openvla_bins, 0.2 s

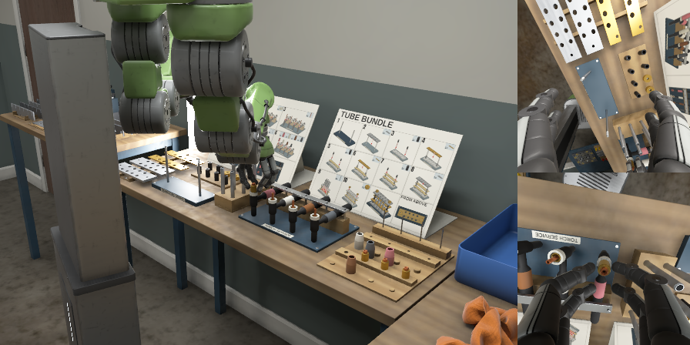R -4 34 1530, 0 94 35, -82 -20 54, 23, tips 18 -19 147, 18 20 146, -18 19 146, -18 -20 147. L -255 -159 1716, 0 93 36, 92 -14 37, 126, tips 18 74 147, 18 -74 147, -18 -74 147, -18 74 147. Base. Camera 1529, 0 -93 -35

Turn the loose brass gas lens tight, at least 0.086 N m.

122 128 130 128 45 97 46 128 128 128 128 128 128 128 128 128 128 128 128 128 128 128 128 128 128 255 128 128 128 128 128 128 128 128 128 128 128 128 128 128 128
